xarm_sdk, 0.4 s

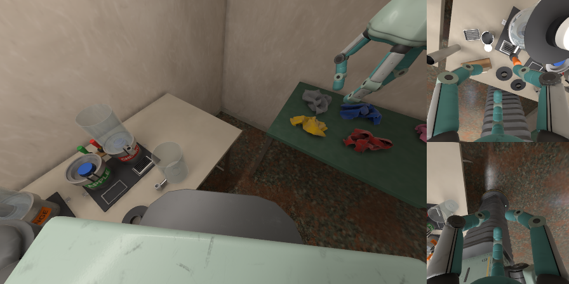R 382 -251 1353, 0 0 -100, -81 -58 0, 32, tips 0 -24 147, 21 12 146, -21 12 146. L -2 692 1195, 0 -2 -100, 91 42 -1, 62, tips 0 39 146, 34 -19 146, -34 -20 147. Base. Camera 95 9 1527, 59 6 -81, 10 -100 0
right.set_servo_cartesian([382.4, -250.5, 1352.6, -179.9, 0.0, -54.6])
right.set_gripper_position(191)
right.move_thumb(0.0, -24.5, 146.7)
right.move_index(20.5, 11.9, 146.4)
right.move_middle(-20.6, 11.9, 146.3)
left.set_servo_cartesian([-2.1, 692.2, 1194.9, -179.6, 0.9, 115.0])
left.set_gripper_position(371)
left.move_thumb(0.0, 38.8, 146.4)
left.move_index(33.9, -19.5, 146.4)
left.move_middle(-33.8, -19.6, 146.6)
base.move(0.0, 0.0, 0.0)

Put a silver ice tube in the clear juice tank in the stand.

right.set_servo_cartesian([382.6, -250.5, 1352.8, -179.9, 0.1, -54.6])
right.move_index(20.8, 12.0, 146.5)
right.move_middle(-20.0, 12.8, 145.8)
left.set_servo_cartesian([-29.5, 759.5, 1123.2, -179.8, 0.2, 120.5])
left.set_gripper_position(368)
left.move_thumb(0.0, 38.6, 146.2)
left.move_index(33.9, -19.0, 146.5)
left.move_middle(-33.8, -19.1, 146.7)
